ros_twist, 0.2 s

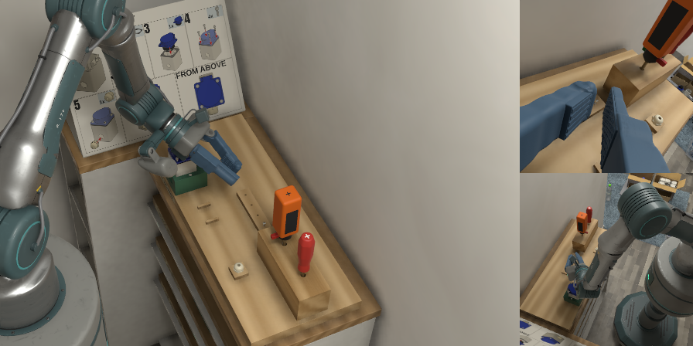R 537 69 154, 43 -78 -46, -86 -51 5, 12. Base. Camera -154 -936 1503, 41 54 -74, 82 -57 4

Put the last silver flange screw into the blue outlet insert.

twist: {linear: {x: 0.086, y: -0.154, z: -0.107}, angular: {x: -0.16, y: -0.01, z: 1.26}}
gripper: {position: 0.012}
cmd_vel: {linear: {x: 0.000, y: 0.000}, angular: {z: 0.00}}
